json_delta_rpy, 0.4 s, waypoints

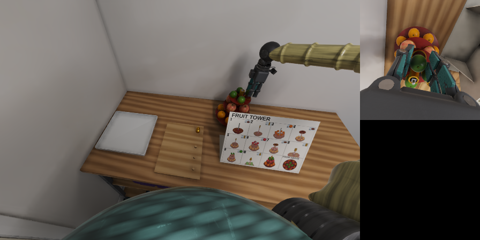R 715 -578 256, -1 0 -100, -93 37 1, 38. Base. Head -13 50. Camera 126 -18 821, 63 -14 -76, -22 -98 0

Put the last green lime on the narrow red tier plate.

{"arm": {"position": {"x": -0.4, "y": -0.5, "z": -1.9}, "rotation": {"roll": 0.1, "pitch": -0.1, "yaw": 0.0}, "grip": 0.31}, "base": {"forward": 0.2, "left": 0.1, "turn_left": 0.0}, "head": {"pan": 0.8, "tilt": -0.3}}
